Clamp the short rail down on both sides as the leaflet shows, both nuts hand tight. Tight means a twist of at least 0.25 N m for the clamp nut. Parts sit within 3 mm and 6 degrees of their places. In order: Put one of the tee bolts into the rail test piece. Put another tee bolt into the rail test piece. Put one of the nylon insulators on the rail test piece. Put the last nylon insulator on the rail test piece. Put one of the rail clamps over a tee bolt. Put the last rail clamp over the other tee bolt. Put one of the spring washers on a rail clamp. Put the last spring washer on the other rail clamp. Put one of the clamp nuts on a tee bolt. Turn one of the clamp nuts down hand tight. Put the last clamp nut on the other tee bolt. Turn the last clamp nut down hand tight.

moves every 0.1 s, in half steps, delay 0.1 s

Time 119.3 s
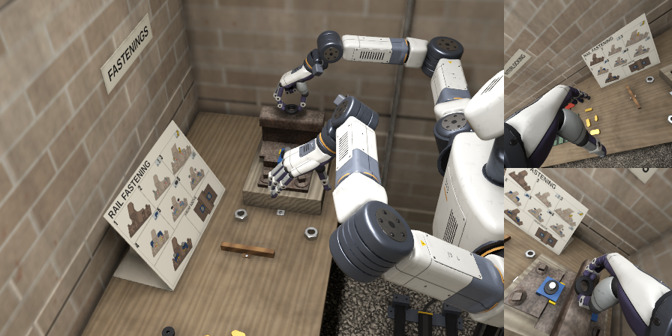C542 R519734590498599490403500522036t515521624i524573625m506572625r490543556l478542551e625698587 L519705467500600500600500496096t515512623i521394624m504394625r487393622l472396602e541654382

R517530597
R515552579
R510572558
R507580539
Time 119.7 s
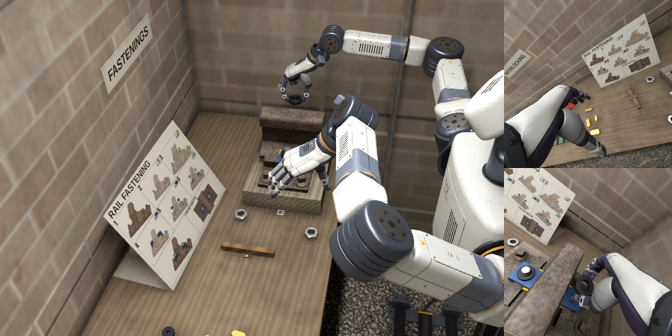C542 R523742609498599490403500522036t514521624i524573625m506573625r490543556l478542551e626698586 L519705467500600500600500496096t515512623i521394624m504394625r487393622l472396602e541654382

R503572521
R503554508
R502536502
R500522500
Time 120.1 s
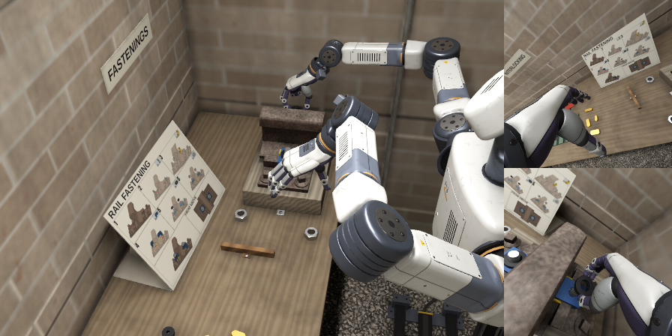C542 R524756613498599490403500522036t514521624i524573625m506573625r490543556l478542551e625698587 L519705467500600500600500496096t515512623i521394624m504394625r487393622l472396602e541654382

R500512500
R500506500
hold
hold
